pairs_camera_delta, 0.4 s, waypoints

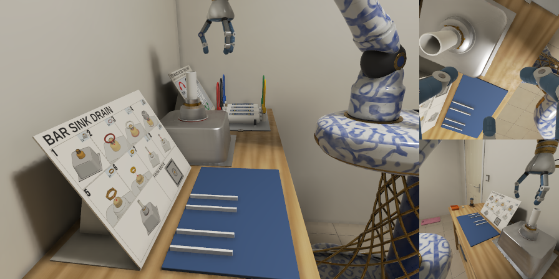R 38 -308 911, 3 93 35, 97 5 -22, 84, tips 0 -50 147, 43 25 146, -43 25 146. Base. Camera 1202, -4 -94 -35

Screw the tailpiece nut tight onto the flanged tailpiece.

done
